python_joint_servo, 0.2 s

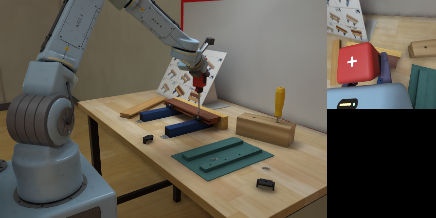R joints -43 36 -45 110 -47 -39 -105, 672 149 223, 77 31 -56, 37 -93 -1, 41. Torso joints 517. Base. Camera -52 -665 431, 52 80 -31, 84 -55 0
arm.servo_j([-0.749, 0.626, -0.783, 1.915, -0.818, -0.682, -1.839])
arm.gripper.move(0.041)
torso.move(0.517)
base.move(0.000, 0.000, 0.000)

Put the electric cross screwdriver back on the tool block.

arm.servo_j([-0.688, 0.638, -0.765, 1.866, -0.877, -0.690, -1.788])
arm.gripper.move(0.032)
